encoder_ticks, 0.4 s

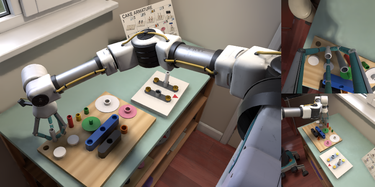R joints 78 12 -100 70 82 -74 153, 650 -1 53, 0 0 -100, -4 -100 0, 16, tips 0 -15 198, 13 7 198, -12 7 198. Torso joints 427. Base. Camera 86 277 830, 39 -62 -69, -81 -58 7
2935,2182,909,2849,2985,1205,3792,16,0,-15,198,13,7,198,-12,7,198,427,0,0,2048

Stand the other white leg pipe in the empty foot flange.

2968,2199,928,2889,3001,1169,3807,1,0,-7,196,1,1,194,-1,1,194,427,0,0,2048
